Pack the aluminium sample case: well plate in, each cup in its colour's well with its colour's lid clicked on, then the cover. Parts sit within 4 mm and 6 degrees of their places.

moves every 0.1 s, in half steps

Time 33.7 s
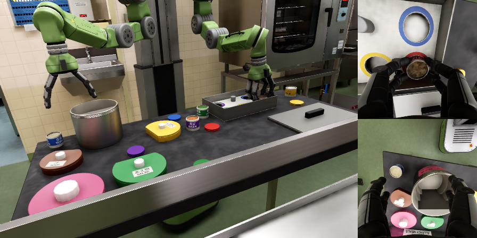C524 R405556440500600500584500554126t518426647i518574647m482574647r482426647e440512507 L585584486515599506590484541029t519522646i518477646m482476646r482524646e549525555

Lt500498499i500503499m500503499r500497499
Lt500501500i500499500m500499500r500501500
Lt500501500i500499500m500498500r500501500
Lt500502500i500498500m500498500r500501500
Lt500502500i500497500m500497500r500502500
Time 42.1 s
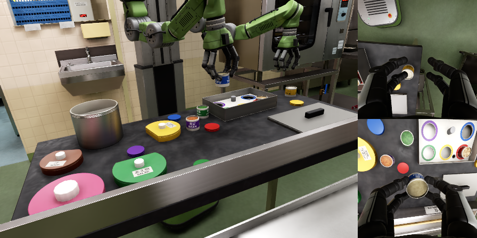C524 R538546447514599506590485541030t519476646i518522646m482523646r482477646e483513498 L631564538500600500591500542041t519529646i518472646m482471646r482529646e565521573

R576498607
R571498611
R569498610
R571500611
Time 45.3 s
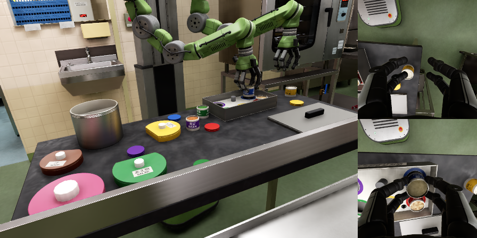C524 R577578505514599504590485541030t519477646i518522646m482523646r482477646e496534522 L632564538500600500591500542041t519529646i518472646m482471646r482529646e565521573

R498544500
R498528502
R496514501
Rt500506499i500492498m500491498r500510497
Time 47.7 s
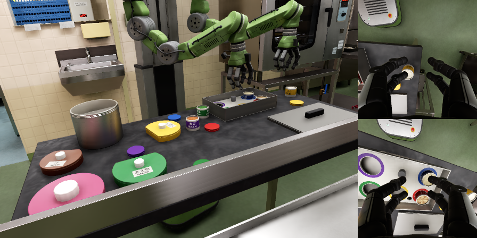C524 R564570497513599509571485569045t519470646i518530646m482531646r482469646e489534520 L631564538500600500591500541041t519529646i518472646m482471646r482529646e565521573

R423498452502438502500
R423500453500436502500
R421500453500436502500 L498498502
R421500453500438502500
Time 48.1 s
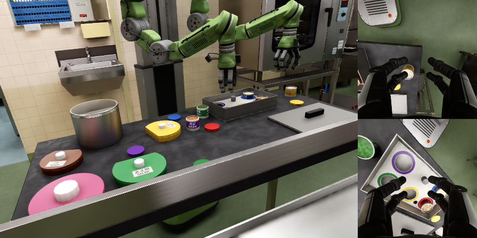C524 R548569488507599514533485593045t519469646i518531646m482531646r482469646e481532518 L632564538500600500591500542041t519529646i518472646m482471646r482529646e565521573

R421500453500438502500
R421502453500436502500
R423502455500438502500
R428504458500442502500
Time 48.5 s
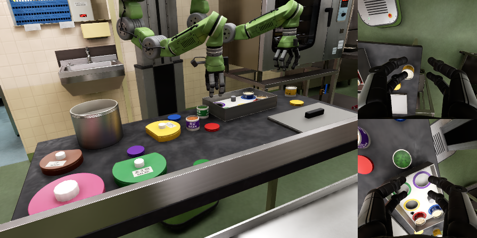C524 R532570478500599516489485598045t519469646i518531646m482531646r482469646e475526517 L631564538500600500591500542041t519529646i518472646m482471646r482529646e565521573

R436510462500448502500
R450518473500460502500
R467524482498474502500
R483518491498486502500
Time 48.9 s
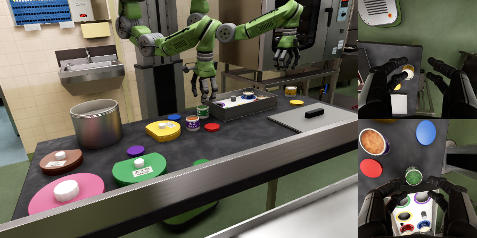C524 R521573472495599515461484591045t519469646i518531646m482531646r482469646e471524517 L631564538500600500591500542041t519529646i518472646m482471646r482529646e565521573

hold
hold
hold
R498518500
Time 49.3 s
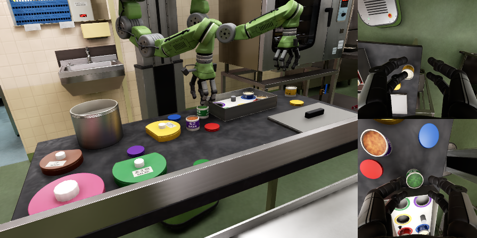C524 R521574471494599514459485590045t519469646i518531646m482531646r482469646e471524517 L631564538500600500591500542041t519529646i518472646m482471646r482529646e565521573

R498538498
R498546498
R498542498
R498526500
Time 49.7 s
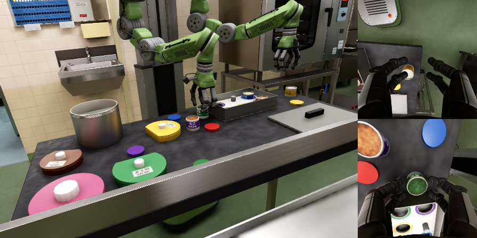C524 R521583471493599514459484590045t519469646i518531646m482531646r482469646e471529517 L631564538500600500591500542041t519529646i518472646m482471646r482529646e565521573

R496512501
hold
hold
hold
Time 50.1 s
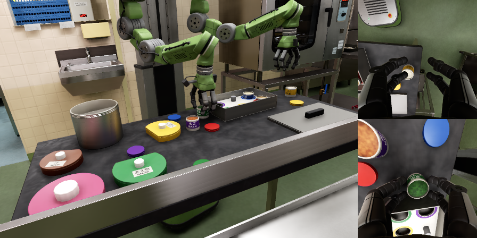C524 R520585471494599514459485590045t519469646i518531646m482531646r482469646e471530517 L631564538500600500591500542041t519529646i518472646m482471646r482529646e565521573

Rt500505500i500495500m500495500r500505500
Rt500510500i500490500m500489500r500511500
Rt500511500i500489500m500489500r500512500
Rt500503499i500495499m500495499r500505499
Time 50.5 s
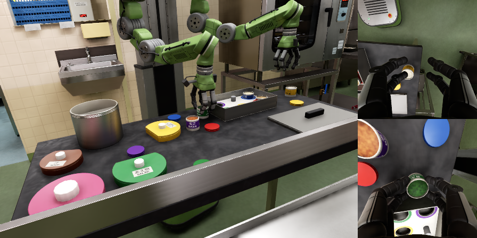C524 R520585471494599514459485590031t519477647i518524647m482525647r482476647e471530517 L631564538500600500591500542041t519529646i518472646m482471646r482529646e565521573

Rt500504498i500492497m500491497r500508497
Rt500506497i500488496m500487495r500512496
Rt500507498i500490497m500488496
Rm500489497
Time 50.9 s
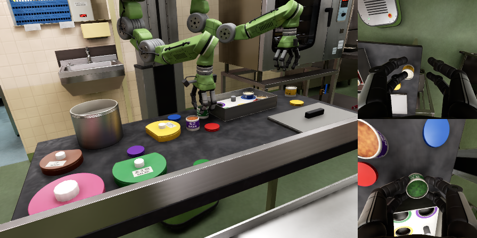C524 R520585471494599514459485590029t519477646i518522645m482523646r482476646e471530517 L631564538500600500591500542041t519529646i518472646m482471646r482529646e565521573

Rm500490497
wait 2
R498474502
R498446502
R500418502
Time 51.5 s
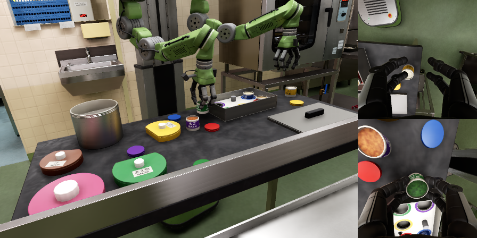C524 R520577471494599514459485590029t519477646i518522645m482523646r482476646e471527517 L631564538500600500591500542041t519529646i518472646m482471646r482529646e565521573

R502404500500494500500
R514422501500472500500
R528454501502448500500
R537480499502438500500
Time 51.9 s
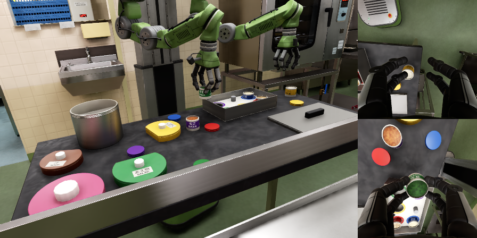C524 R525564471491599512437485577029t519477646i518522645m482523646r482476646e474516515 L631564538500600500591500542041t519529646i518472646m482471646r482529646e565521573

R537492497500436500500
R535496498500436500500
R535496500500436500500
R534498502498436498500
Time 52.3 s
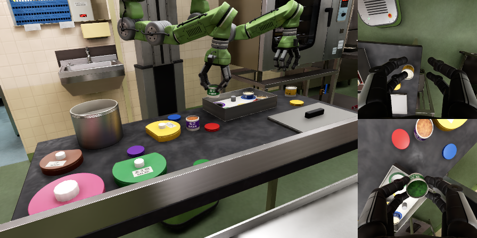C524 R533563470485599507410484540029t519477646i518522645m482523646r482476646e481512513 L632564538500600500591500542041t519529646i518472646m482471646r482529646e565521573

R532498502498436498500
R533498500500436500500
R535498498500438500500
R533502500500438498500
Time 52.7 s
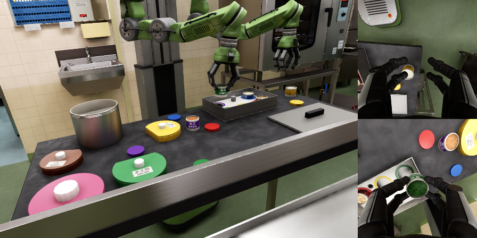C524 R540563469484599499401484494029t519477646i518522645m482523646r482476646e486509512 L631564538500600500591500542041t519529646i518472646m482471646r482529646e565521573

R531504499500440498500
R524506500500452498500
R518510501498464498500
R510524502498478498500
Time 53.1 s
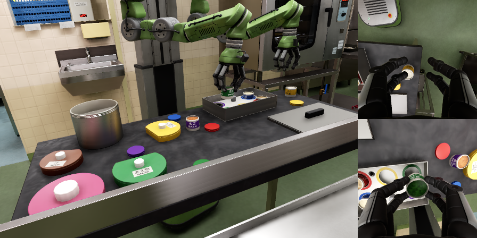C524 R546566469486599494409484462029t519477646i518522645m482523646r482476646e489509513 L632564538500600500591500542041t519529646i518472646m482471646r482529646e565521573

R504530501500488498500
R500522500
R498508500500498500500
hold
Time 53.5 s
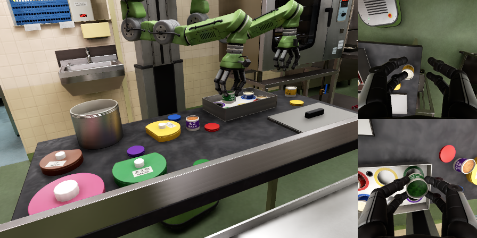C524 R546570469486599494410485459029t519477646i518522645m482523646r482476646e489511513 L631564538500600500591500542041t519529646i518472646m482471646r482529646e565521573

Re498476502
Re498476502
hold
hold
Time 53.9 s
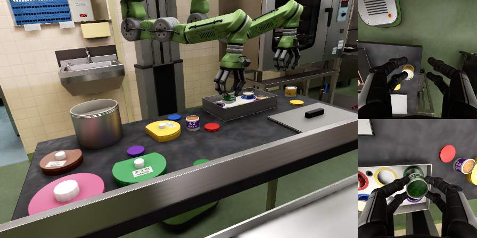C524 R546570469486599494410484459029t519477646i518522645m482523646r482476646e489509513 L631564538500600500591500542041t519529646i518472646m482471646r482529646e565521573

R498518500
R500540498
R498554498500500498500
R498554500
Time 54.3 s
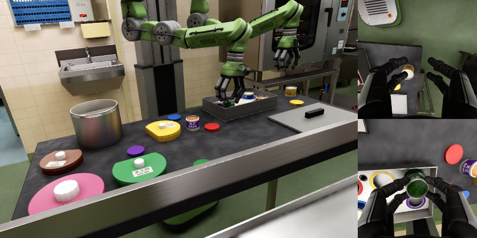C524 R547578468486599494410485459029t519477646i518522645m482523646r482476646e490512513 L632564538500600500591500542041t519529646i518472646m482471646r482529646e565521573

R496546501
R498530502
hold
R498502502t500505498i500494498m500493498r500509497
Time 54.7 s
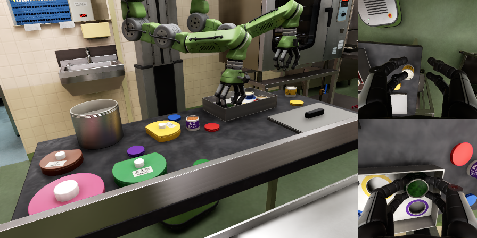C524 R547584469487599494410485459029t519477646i518522645m482524646r482476646e489516513 L631564538500600500591500541041t519529646i518472646m482471646r482529646e565521573

Rt500501499i500498499m500497499r500503499
Rt500499500i500501500m500501500r500499500
Rt500498500r500498500
Rt500498500i500501500m500501500r500498500
Rt500497500i500502500m500502500r500497500
hold
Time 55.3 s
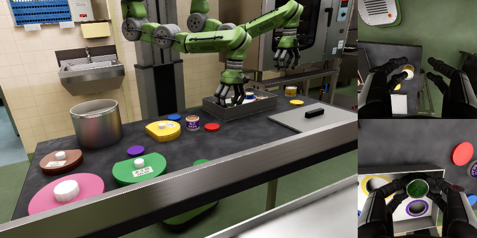C524 R547584469486599494410485459035t519474645i518525646m482526646r482473646e489516513 L631564538500600500591500542041t519529646i518472646m482471646r482529646e565521573

hold
Rm500502500
Rm500502500
hold
Rm500502500
Rm500502500
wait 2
R496500499
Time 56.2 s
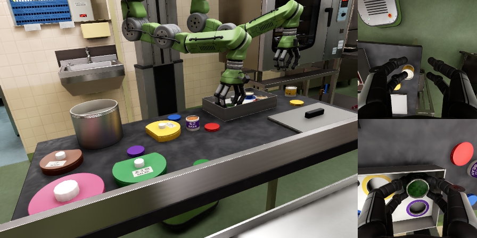C524 R547584469487599494410485459037t519473645i518526646m482528646r482472646e489516513 L631564538500600500591500542041t519529646i518472646m482471646r482529646e565521573

hold
hold
R496478499t500498500i500503500m500504500r500497500
R494454497500504500500t500497501i500504501m500505501r500496501
R485436491500516500500t500497501m500503501
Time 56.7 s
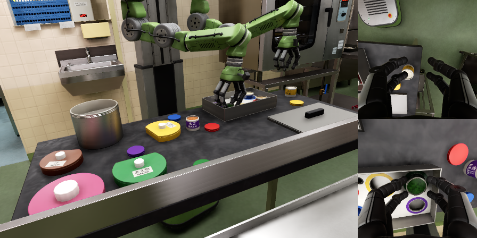C524 R547580468487599494410485460040t519472646i518528646m482530646r482470646e489514513 L632564538500600500591500542041t519529646i518472646m482471646r482529646e565521573

R470436484500530500500i500503501
R458454474500544500500t500499500
R449476468500554500500e485488483
R446490464500558502500e483494483
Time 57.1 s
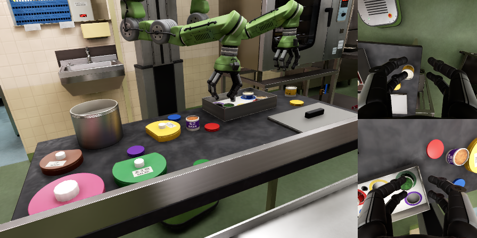C524 R539570463486599498402486488045t519470646i518530647m482531647r482469647e485511511 L631564538500600500591500542041t519529646i518472646m482471646r482529646e565521573

R446496464500560502500e483500481
R445500466502560500500e483506483
R445498466500558500500e481504482
R443498465500558502500
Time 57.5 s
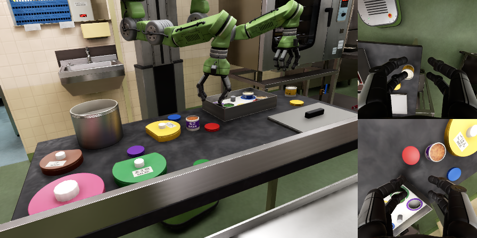C524 R527570456486599505406485531045t519470646i518531647m482531647r482469647e481511507 L631564538500600500591500542041t519529646i518472646m482471646r482529646e565521573

R443498465500558502500
R445500466500558500500
R447502468500558500500
R449506468500554502500
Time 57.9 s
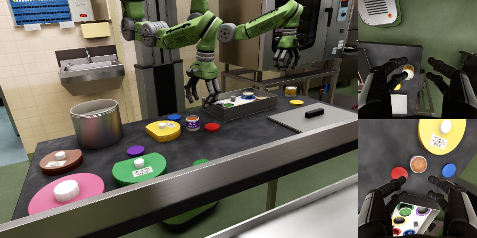C524 R515570448490599511432485571045t519470646i518531647m482531647r482469647e476513503 L631564538500600500591500542041t519529646i518472646m482471646r482529646e565521573

R454508471500546502500
R465516479500534500500
R478522488500524500500
R489518496
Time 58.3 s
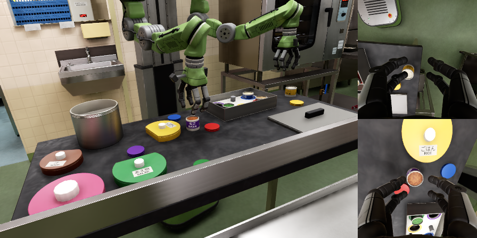C524 R509573444492599514449484585045t519470646i518531647m482531647r482469647e474516502 L631564538500600500591500542041t519529646i518472646m482471646r482529646e565521573

hold
hold
hold
hold
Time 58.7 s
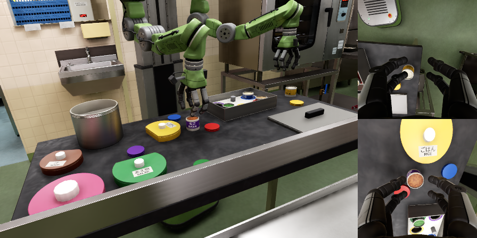C524 R508574444492599513450484585045t519470646i518531647m482531647r482469647e474516502 L631564538500600500591500542041t519529646i518472646m482471646r482529646e565521573

hold
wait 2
R500520502
R500540502
R498546502
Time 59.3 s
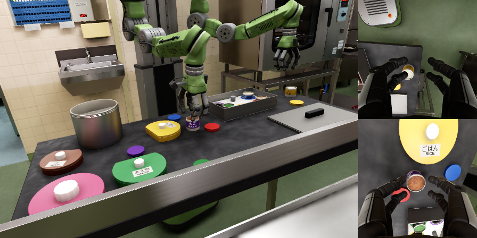C524 R509580444492599514450484585045t519470646i518531647m482531647r482469647e474518502 L631564538500600500591500542041t519529646i518472646m482471646r482529646e565521573

R498540502
R498526502
R498512502
hold
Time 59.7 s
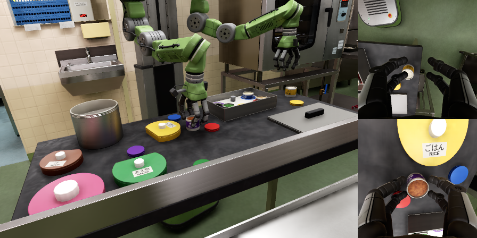C524 R509585444492599514450484585045t519470646i518531647m482531647r482469647e474521502 L631564538500600500591500542041t519529646i518472646m482471646r482529646e565521573

hold
Rt499502500i500497500m500497500r500503500
Rt499508500i500491500m500492500r500509500
Rt500511500i500489500m500488500r500512500
Rt500503500i500495499m500495499r500506499
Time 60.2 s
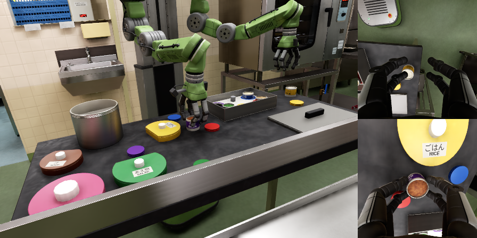C524 R509585444492599514450484585033t518476646i518525647m482525647r482475647e474521502 L631564538500600500591500542041t519529646i518472646m482471646r482529646e565521573

Rt500505498i500490497m500491497r500509497
Rt500507497i500486495m500487495r500513495
Ri500488496m500488496
Rm500490497
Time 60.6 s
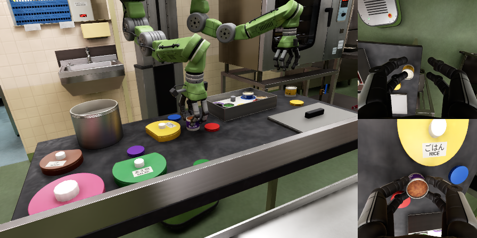C524 R509585444492599514450484585030t519477646i518523646m482523645r482476646e474521502 L631564538500600500591500542041t519529646i518472646m482471646r482529646e565521573

hold
hold
R498476502
R498450502
R501424504500498500500
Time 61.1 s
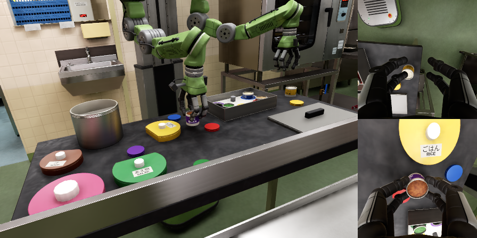C524 R509578444492599513450485585030t519477646i518523646m482523645r482476646e473519502 L631564538500600500591500542041t519529646i518472646m482471646r482529646e565521573

R506412513500490500500
R519424532500472500500
R533448553500452500500
R541472562502442500500
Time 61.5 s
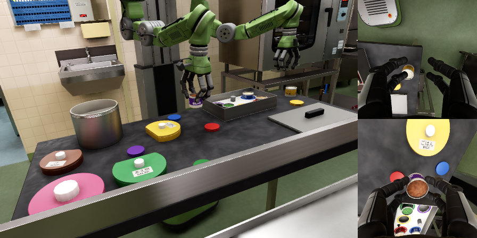C524 R514564452489599510430485570030t519477646i518523646m482523645r482476646e474511506 L631564538500600500591500542041t519529646i518472646m482471646r482529646e565521573

R541486564502440500500
R539494564502438500500
R539498564500440500500e506502532
R540500562500440500500e507512528
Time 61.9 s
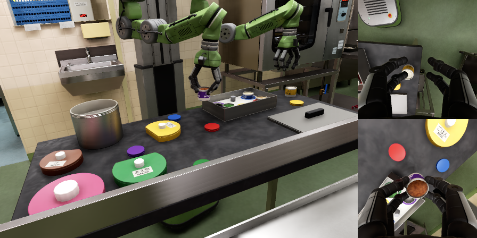C524 R523563465485599504407485533030t519477646i518523646m482523645r482476646e476510513 L631564538500600500591500541041t519529646i518472646m482471646r482529646e565521573

R540498562500440500500e508514526 Le502500498
R540498562502440500500
R540500562502442500500
R536504561500444500500
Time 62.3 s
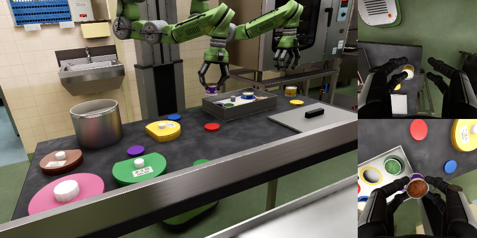C524 R532563478484599498402484490030t519477646i518523646m482523645r482476646e477511519 L631564538500600500591500542041t519529646i518472646m482471646r482529646e565521573

R532504557500448498500
R526508545500456498500
R520514534502468498500
R511524520502480500500
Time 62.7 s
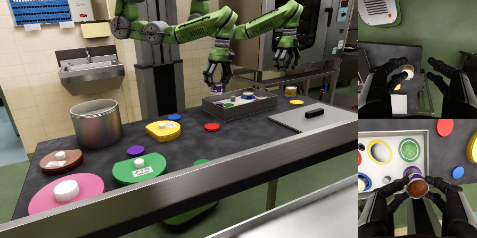C524 R538566486485599494409484462030t519477646i518523646m482523645r482476646e477512523 L631564538500600500591500542041t519529646i518472646m482471646r482529646e565521573

R504530509
R499522504500498498500
R498508502
hold
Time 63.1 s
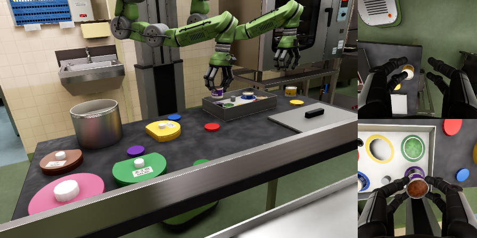C524 R538570487486599494410484460030t519477646i518523646m482523645r482476646e477514523 L631564538500600500591500542041t519529646i518472646m482471646r482529646e565521573

hold
hold
hold
R496518499
R494540499
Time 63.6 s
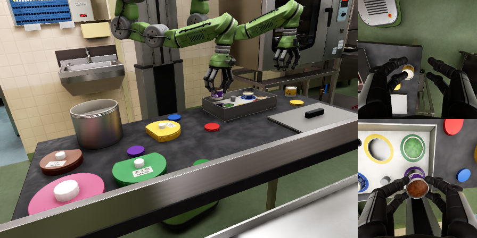C524 R538573487486599494410484460030t519477646i518523646m482523645r482476646e477515523 L631564538500600500591500542041t519529646i518472646m482471646r482529646e565521573

R494554499498500498500
R496556501
R498546502
R498530502
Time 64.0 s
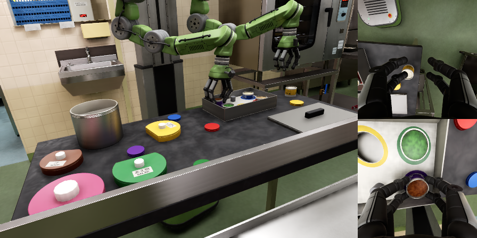C524 R538583487487599493410485460030t519477646i518523646m482523645r482476646e476521524 L631564538500600500591500542041t519529646i518472646m482471646r482529646e565521573

hold
R498502502t500505499i501492498m501493499r501509498
Rt500501500i500497500m500497500r500503500
Rt500499500i500499500m500500499r500499500
Rt500498500i500501500m500501500r500498500
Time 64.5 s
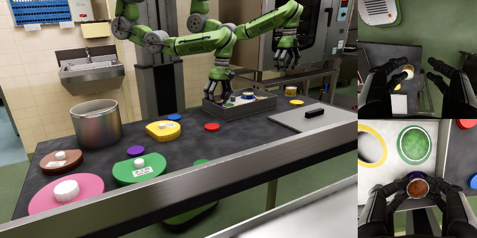C524 R538584487487599493410485460032t519476646i518524647m482525646r482475646e476522524 L631564538500600500591500542041t519529646i518472646m482471646r482529646e565521573

Rt500498500i500501500m500501500r500498500
Rt500497500i500502500m500502500r500497500
Rm500502500
Ri500502499
Rm500502500r500498500
Rt500499500m500502500r500498500
